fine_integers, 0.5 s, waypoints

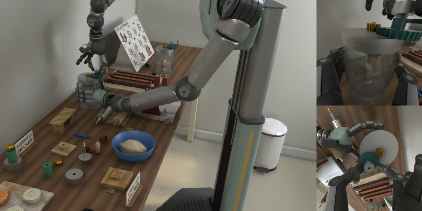R 592 -177 193, 0 -1 -100, 79 -62 1, 32, tips 0 -26 145, 23 102 129, 0 24 146, -23 96 135. L 627 -166 86, 61 -79 -9, -79 -61 1, 114, tips 0 67 146, 23 -64 147, 0 -65 147, -23 -65 147. Base. Camera 475 1311 792, -11 -88 -47, -99 10 6
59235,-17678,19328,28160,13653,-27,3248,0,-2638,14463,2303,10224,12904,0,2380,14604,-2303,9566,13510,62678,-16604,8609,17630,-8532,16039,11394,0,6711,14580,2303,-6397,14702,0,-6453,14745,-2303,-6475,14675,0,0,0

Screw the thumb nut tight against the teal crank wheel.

59211,-17718,19289,28139,13746,-15,2485,0,-2288,14463,2303,10190,12935,0,1980,14604,-2303,10265,12910,62702,-16601,8604,17635,-8508,16063,9934,0,4156,14946,2303,-4999,14912,0,-5055,15007,-2303,-5429,14879,-7,6,0
